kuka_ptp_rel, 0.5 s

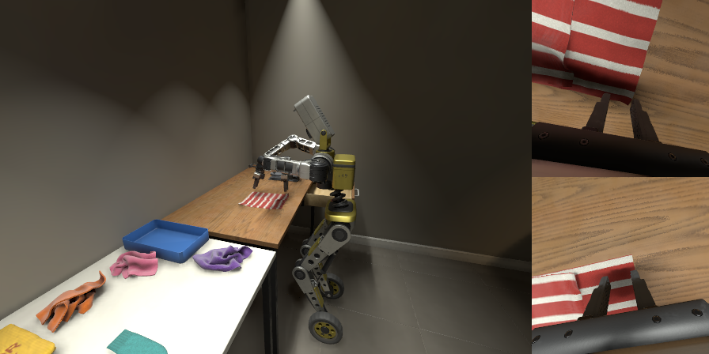R joints 105 31 -122 90 -93 56 -121, 549 -159 879, 31 1 -95, 4 -100 0, 33. L joints 90 -17 -99 80 -88 81 -81, 314 -168 876, 0 0 -100, 3 -100 0, 33. Torso joints 379. Base. Camera -75 1284 1430, 33 -90 -29, -94 -34 -3

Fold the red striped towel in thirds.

R: PTP_REL {A1 -3.55, A2 -0.95, A3 -0.82, A4 -2.36, A5 -2.20, A6 -2.64, A7 0.33}
L: PTP_REL {A1 -3.00, A2 -0.73, A3 -2.74, A4 -2.59, A5 -1.76, A6 -2.35, A7 -1.44}
